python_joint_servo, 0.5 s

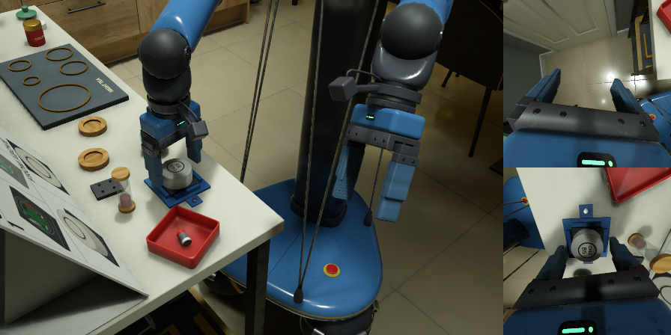R joints -21 12 74 0 -85 121, 475 -65 47, 0 0 -100, 98 -18 0, 80. L joints 10 -8 112 0 -68 129, 504 287 174, 57 10 -82, -52 -73 -45, 94. Torso joints 818. Camera 991 401 632, -65 -39 -65, -53 85 3
right.servo_j([-0.364, 0.202, 1.284, 0.000, -1.486, 2.115])
right.gripper.move(0.080)
left.servo_j([0.166, -0.148, 1.956, -0.001, -1.194, 2.256])
left.gripper.move(0.094)
torso.move(0.818)

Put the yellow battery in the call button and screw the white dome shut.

right.servo_j([-0.365, 0.013, 1.751, 0.000, -1.555, 2.116])
right.gripper.move(0.094)
left.servo_j([0.165, -0.149, 1.958, -0.002, -1.194, 2.257])
